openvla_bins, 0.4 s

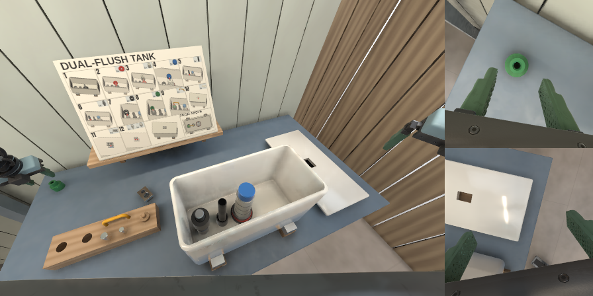R 467 22 366, 24 46 85, 73 50 -47, 110. L -694 115 595, -22 43 88, 81 -41 41, 52. Base. Head -1 47. Camera 614, 0 -68 -73

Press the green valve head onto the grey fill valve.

128 128 128 128 128 128 255 124 132 136 128 128 127 120 128 128 128 128 128
